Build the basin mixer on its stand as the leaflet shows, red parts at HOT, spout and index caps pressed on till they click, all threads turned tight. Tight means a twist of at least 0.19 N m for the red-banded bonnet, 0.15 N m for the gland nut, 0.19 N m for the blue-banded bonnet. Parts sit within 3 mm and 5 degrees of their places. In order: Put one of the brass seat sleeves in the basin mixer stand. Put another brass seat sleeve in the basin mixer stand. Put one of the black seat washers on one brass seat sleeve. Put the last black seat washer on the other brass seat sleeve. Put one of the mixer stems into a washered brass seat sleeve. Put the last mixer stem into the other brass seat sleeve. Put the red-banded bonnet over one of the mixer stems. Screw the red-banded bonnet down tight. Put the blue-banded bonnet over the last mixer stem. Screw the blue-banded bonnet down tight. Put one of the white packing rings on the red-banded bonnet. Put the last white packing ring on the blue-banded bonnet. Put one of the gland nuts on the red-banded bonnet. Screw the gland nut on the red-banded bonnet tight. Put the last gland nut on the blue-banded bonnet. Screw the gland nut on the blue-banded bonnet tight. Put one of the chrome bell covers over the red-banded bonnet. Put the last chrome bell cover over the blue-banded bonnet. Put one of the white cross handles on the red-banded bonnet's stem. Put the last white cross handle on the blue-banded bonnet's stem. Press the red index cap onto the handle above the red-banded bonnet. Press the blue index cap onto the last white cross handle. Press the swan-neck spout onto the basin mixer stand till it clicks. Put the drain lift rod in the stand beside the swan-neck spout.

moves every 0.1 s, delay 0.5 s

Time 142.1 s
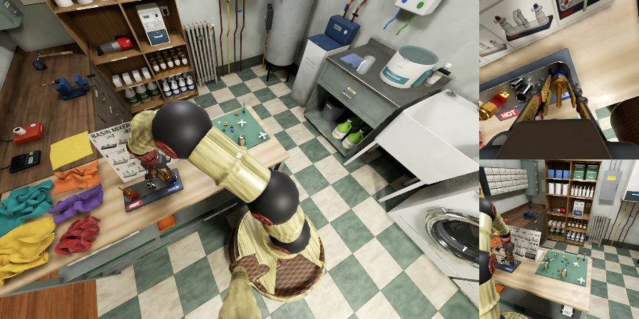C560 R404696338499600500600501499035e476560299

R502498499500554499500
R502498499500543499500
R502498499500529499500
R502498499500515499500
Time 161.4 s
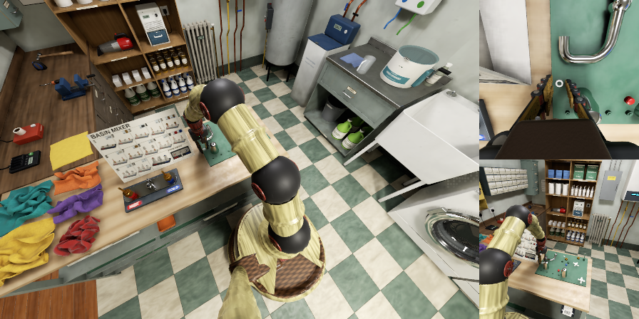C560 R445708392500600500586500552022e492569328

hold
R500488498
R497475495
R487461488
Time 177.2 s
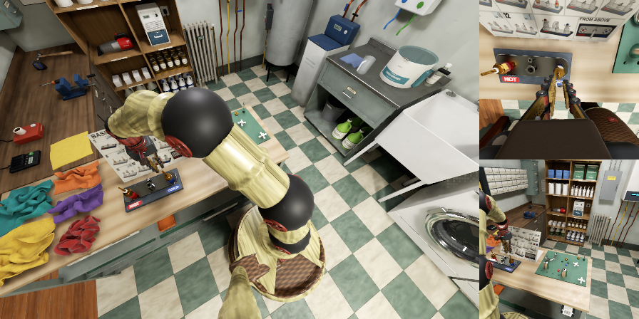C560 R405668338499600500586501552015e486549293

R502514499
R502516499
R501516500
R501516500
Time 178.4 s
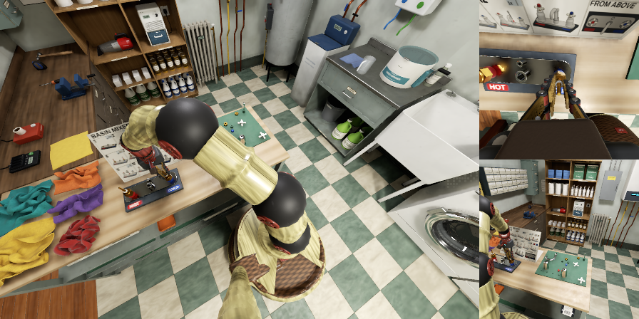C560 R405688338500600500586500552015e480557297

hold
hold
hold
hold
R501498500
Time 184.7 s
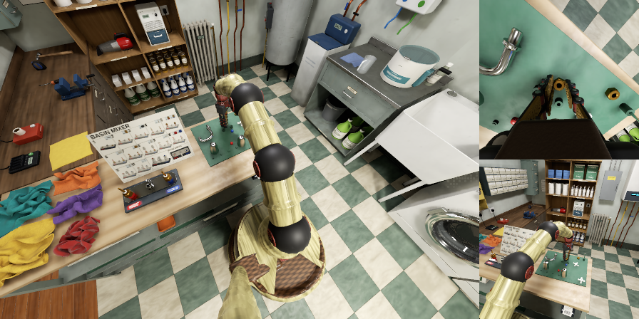C560 R477708442500600500540500592025e508590354

R490469476500485500500
R483467461500477500500
R476469453500473500500
R472473449499472500500
R469478449498471500500
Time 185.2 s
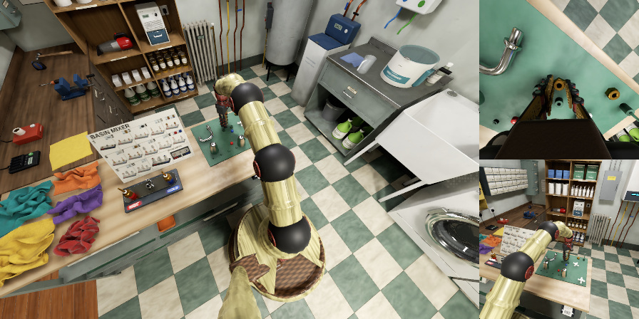C560 R477707441500600499539501592025e508588353

R468480451498471500500
R466482451499471500500
R464482451499471500500
R463483452499472500500
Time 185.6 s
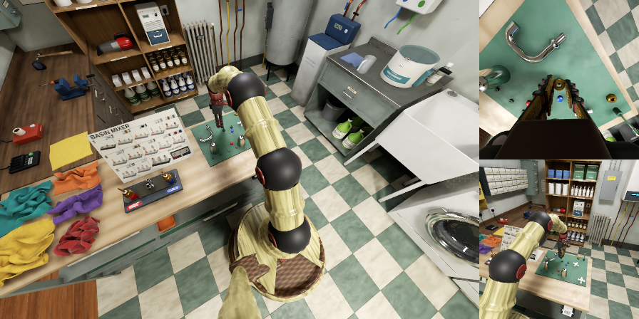C560 R469693427500600501509499600025e506573341

R462485453499472500500
R461487454499471501500
R460488454499471501500
R458488455499471500500
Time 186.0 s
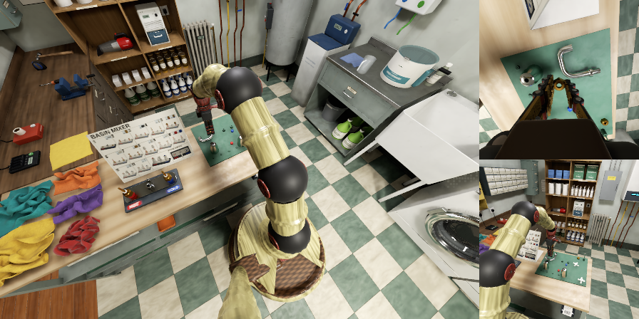C560 R453684403500600501461499592025e500560324

R457488456499471500500
R456489457499472500500
R456489458499472501500
R455490459499471501500
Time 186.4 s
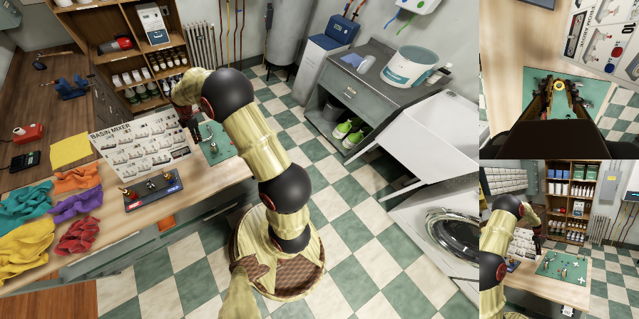C560 R438679386500600501430500571025e496556316

R455491459499471501500
R454492459499472501500
R454492459499472501500
R454492460499472501500
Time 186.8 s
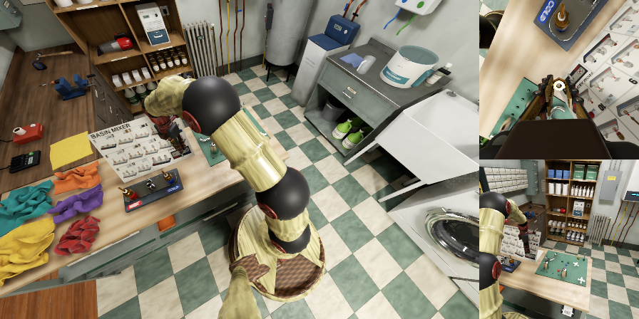C560 R419675367501600501406501535025e488555307

R454493460500472501500
R454494460500472501500
R454494460499472501500
R457495461499473500500
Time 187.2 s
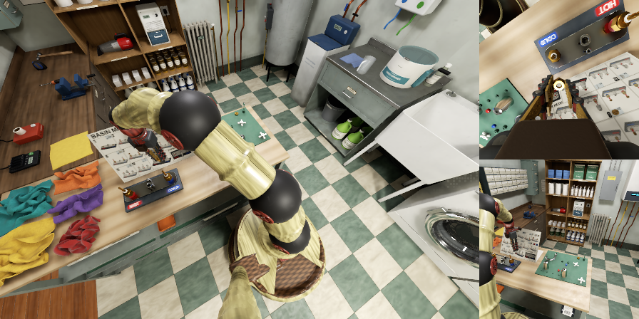C560 R398671350501600500400501492025e479557300

R463497465500476501500
R474498473500483501500
R486497483499489501500
R495497493
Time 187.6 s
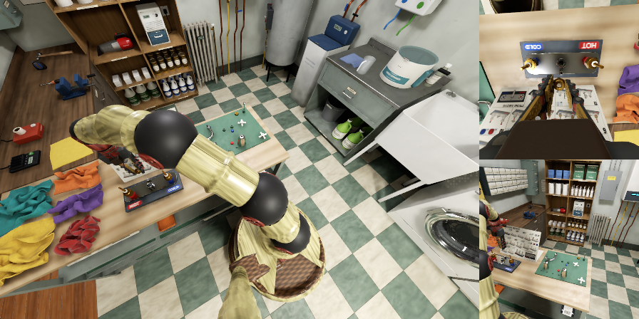C560 R378669332501600501413501451025e468562293

R500497498
hold
hold
R501507500
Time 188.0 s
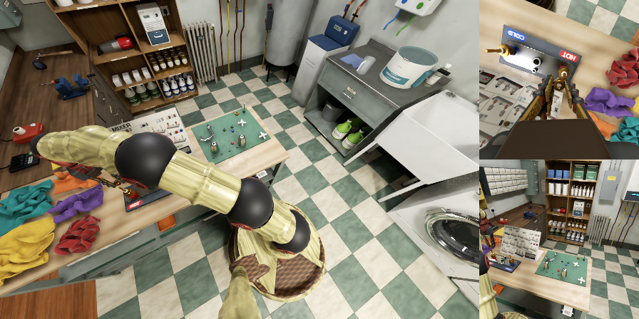C560 R361668318501600501435501424025e459570288

R502515500
R502517500
R502512500
R502512499
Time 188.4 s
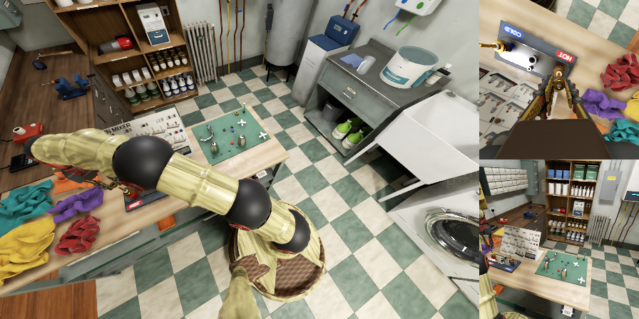C560 R359668316500600500438500421025e457571287

R503514499
R502516499
R501517499
R501517499
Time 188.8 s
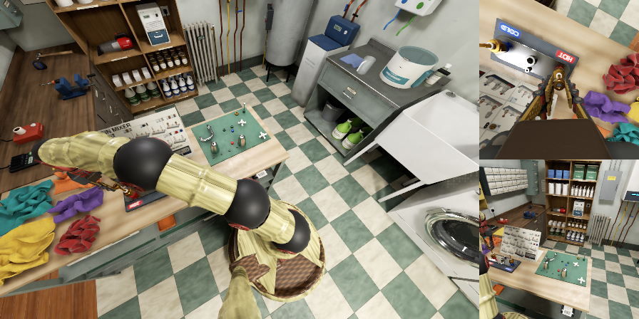C560 R359674316501600500438500421025e456573288

R502515499
R502510500
R502505500
R502501499
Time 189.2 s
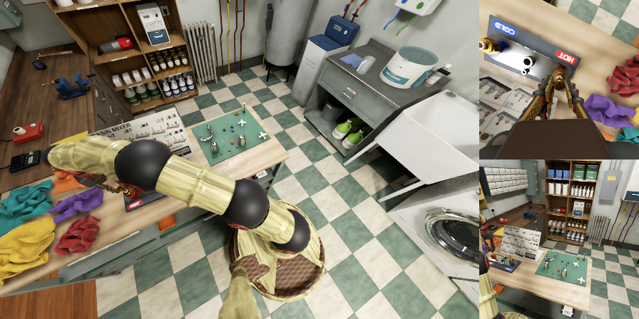C560 R359680316500600500438500421025e455575288

hold
hold
R502500499500514501500
R502500499500530501500
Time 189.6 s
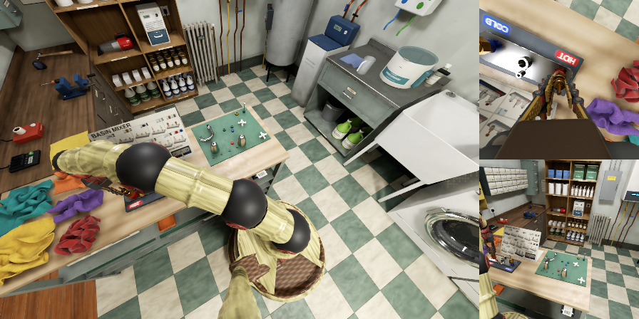C560 R359688316500600500438500421025e453578289

R501500499500543500500
R501500500500552500500
R501500500501557500500
R501500500501558500500
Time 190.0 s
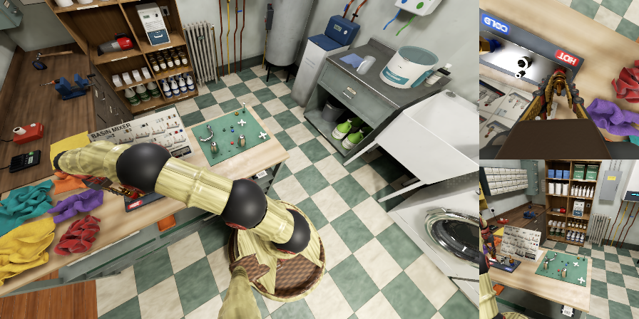C560 R359688316500600500436500423025e453579289

R502500500500558500500
R502500500500558500500
R502500500501558500500
R502500500501558500500
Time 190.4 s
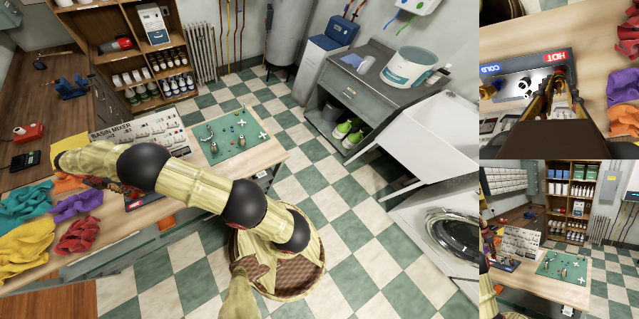C560 R359688316500600500402500480025e453579289

R502500500500558500500
R502499500501558500500
R502499500501558500500
R502499500500558500500
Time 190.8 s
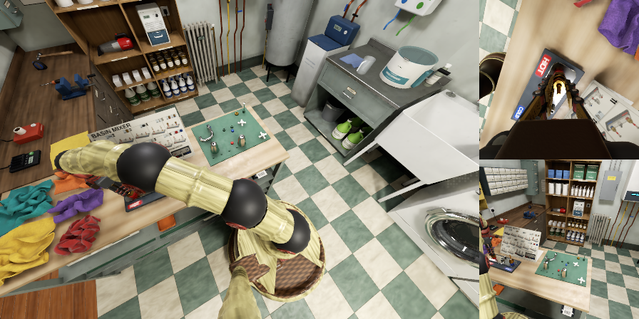C560 R359688316500600500429500570025e453578289

R502499500500557500500
R502499500501557500500
R502499500501558499500
R502499499500558500500
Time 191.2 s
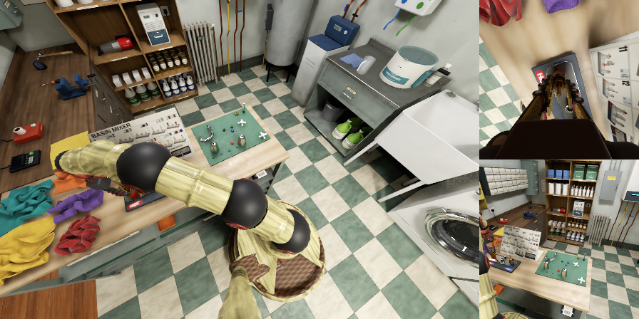C560 R359688316499600500497500600025e453578289

R502499499500557500500
R502499499500557499500
R502499499500557499500
R502499499501557500500
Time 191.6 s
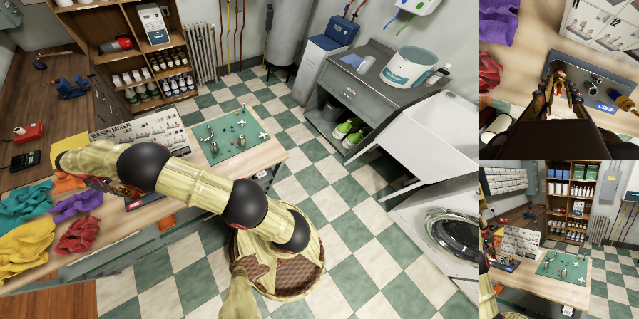C560 R359688316499600500574501567025e453578289

R502499499501557500500
R502499499500557499500
R502499499500557499500
R502499499500554500500
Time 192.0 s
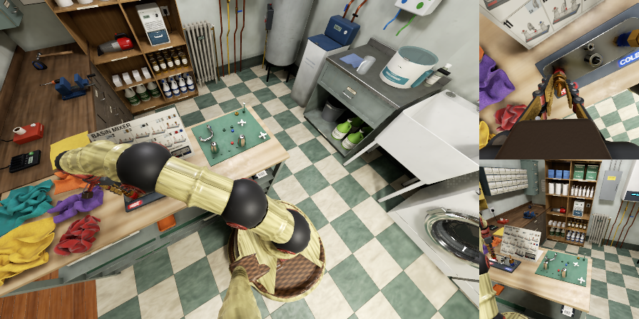C560 R359688316499600500599501487025e453578289

R502499499500542500500
R502499499500528500500
R502499499500514500500
Re491504501
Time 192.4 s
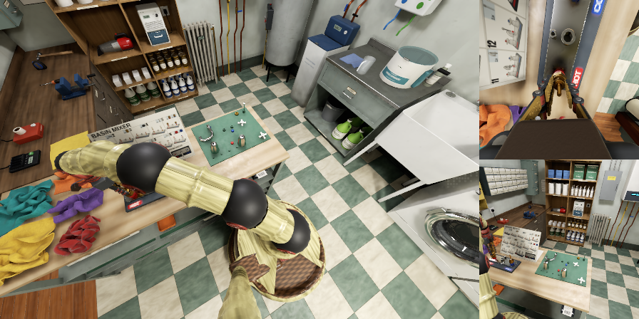C560 R359688316499600500554500416025e453578289

hold
R502499499500500500500
hold
R502499499500500500511
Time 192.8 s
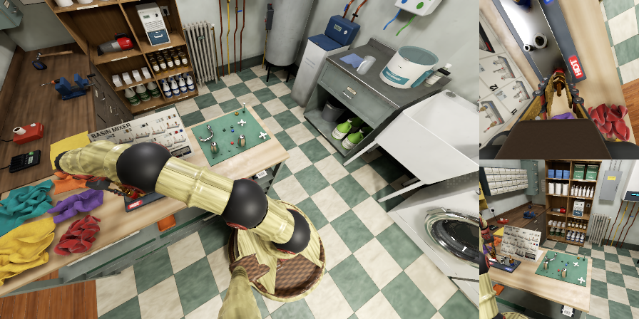C560 R359688316499600500502500400025e453578289

hold
hold
hold
hold
hold
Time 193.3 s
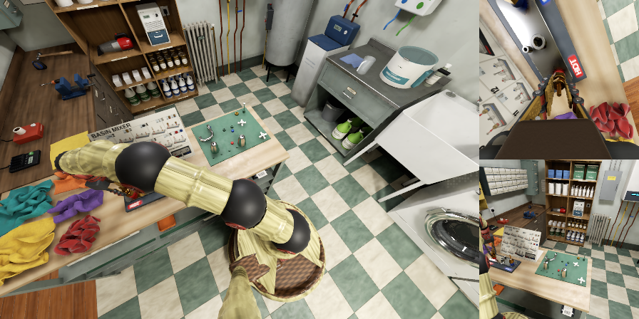C560 R359688316499600500500500400025e453577289

R501497500500497500500
R501498500500485500500
R502498499500471500500
R502498499500458500500
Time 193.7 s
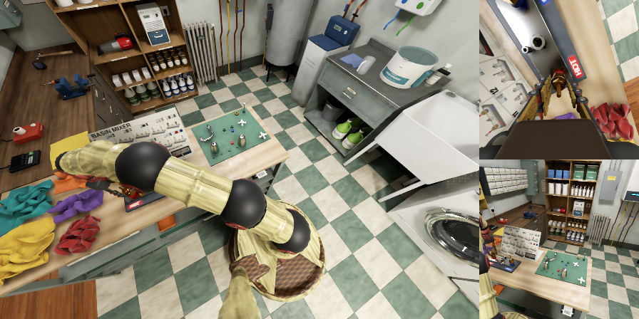C560 R360689316500600500500500400036e453578289

R502497500500448500500
R502498500500443500500
R501498500500442500500
R501498499499442500500
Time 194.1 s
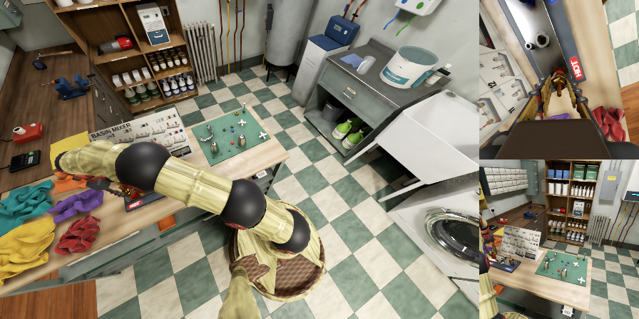C560 R359689316500600500516500401036e453578289

R501498499499442500500
R502498500500443500500
R502498500500443500500
R501498499500442500500
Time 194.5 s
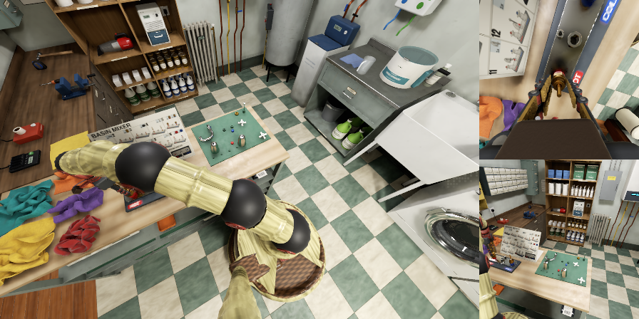C560 R360689316500600500581500441036e453578289

R501498499499442500500
R501498499499442500500
R502498500500443500500
R502498500500443501500
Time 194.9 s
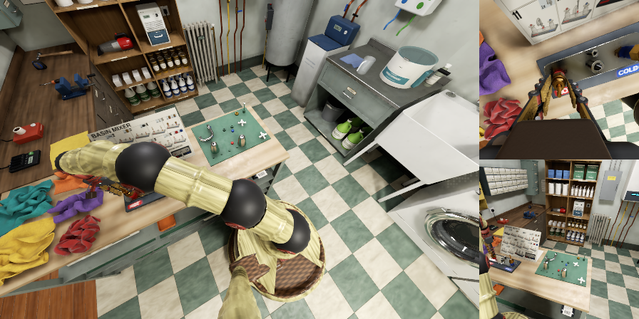C560 R360689316500600500597500524036e453578289

R502498499500442500500
R501497499500442500500
R501498499500442500500
R502498500500443500500
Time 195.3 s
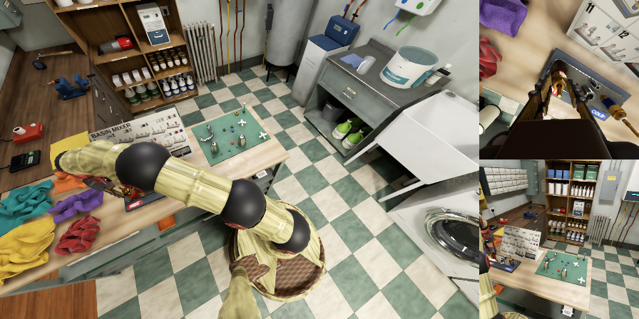C560 R359689316500600500543500590036e453578289

R502498499499443500500
R501498499499442500500
R502498499500442500500
R502498499500443501500
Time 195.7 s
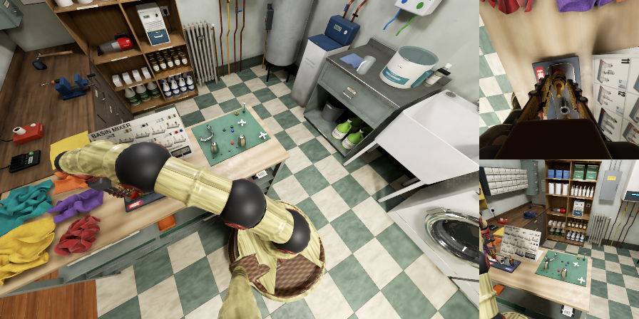C560 R359689316500600500458500591036e453578289

R502498499500446501500
R502498500500458500500
R501497500500471500479
R501498500500485500500
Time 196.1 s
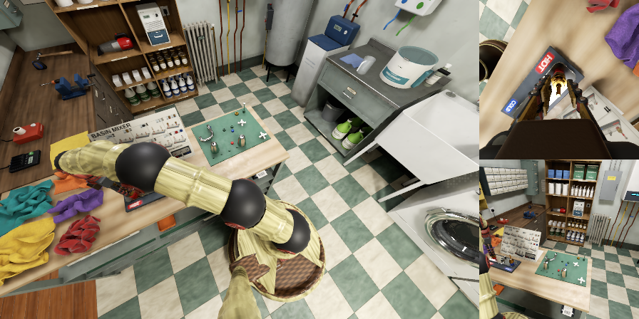C560 R359689316500600500404500526036e453578289

R502498499
hold
hold
hold
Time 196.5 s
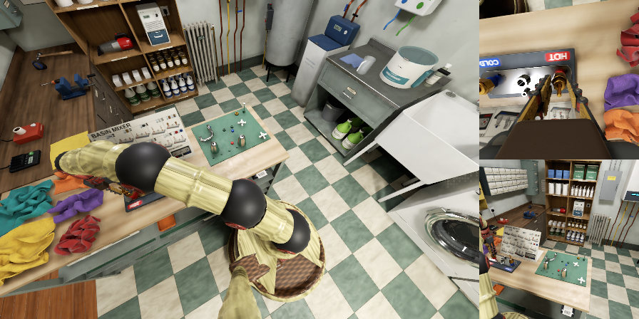C560 R359689316500600500410500457036e453578289

hold
hold
R502498500500502500500
R502498500500514500500
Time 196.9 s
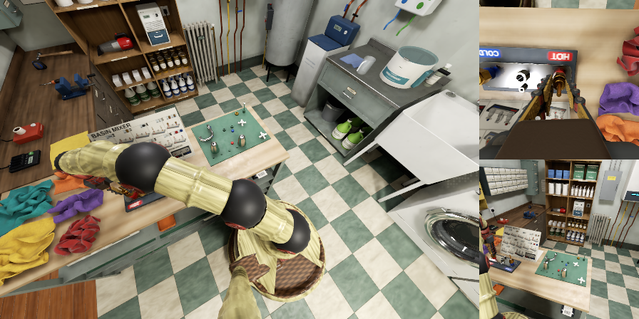C560 R359689316500600500414500450025e453578289

R501498500500529500500
R501498499500543500500
R501498499500553500500
R501498499501557500500
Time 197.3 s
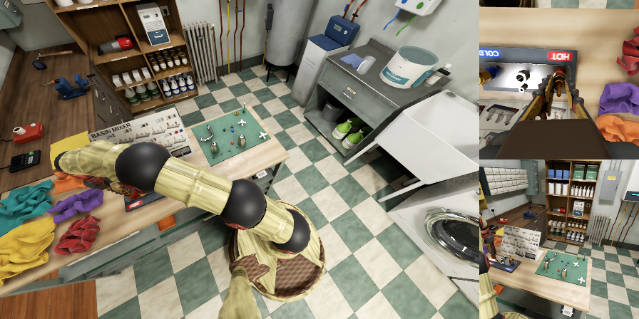C560 R359689316500600500413500450025e453578289

R502498500501558500500
R502498500501558500500
R501498500501558500500
R501498500501557500500
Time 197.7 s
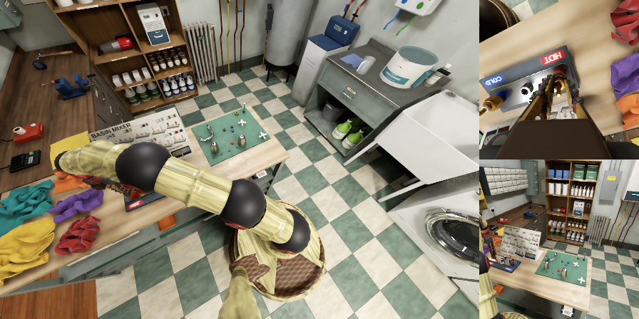C560 R359689316500600500400500498025e453578289

R501498500501557500500
R501498500501558500500
R501498500501558500500
R501498500501558500500
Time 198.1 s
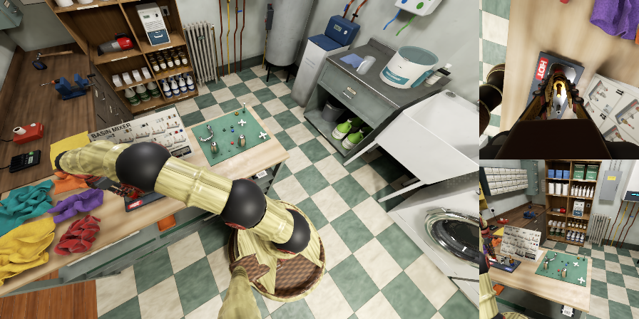C560 R359689316500600500435500576025e453578289

R501498500501558500500
R501498500501558500500
R501498500501557500500
R501498500501557499500
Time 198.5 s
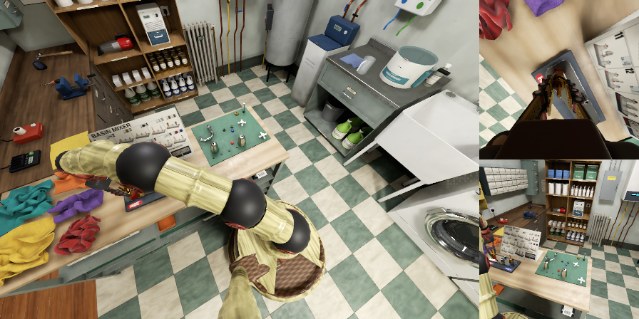C560 R359689316500600499516501599025e453578289

R501498500501558499500
R502498500501558499500
R502498500501558500500
R502498500501558499500
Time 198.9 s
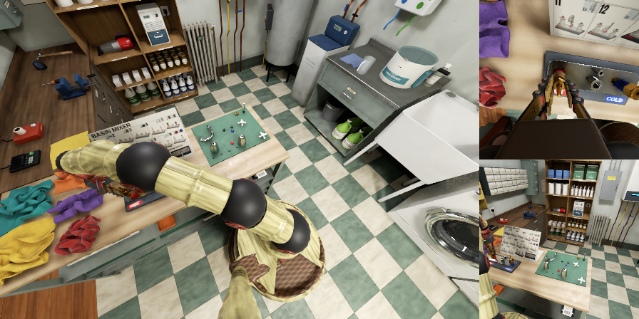C560 R359689316499600499586501551025e453578289

R501498500501557499500
R502498500501557499500
R502498500501555500500
R502498500501543500500
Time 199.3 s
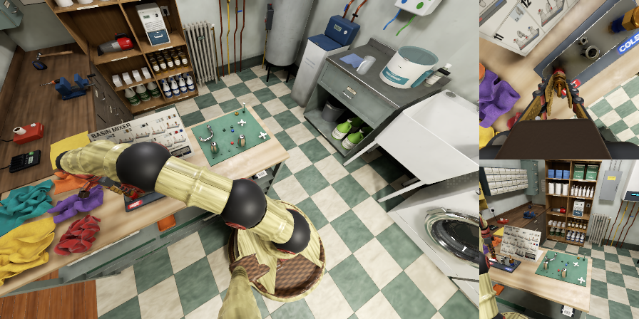C560 R359689316499600500594501467025e453578289

R501498500501528500500
R501498500501514500500
R501498500500505500500
hold
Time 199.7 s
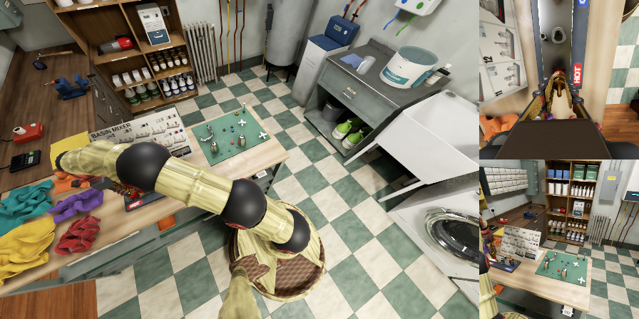C560 R359689316499600500536500407025e453578289

hold
R502498499501499500511
hold
hold
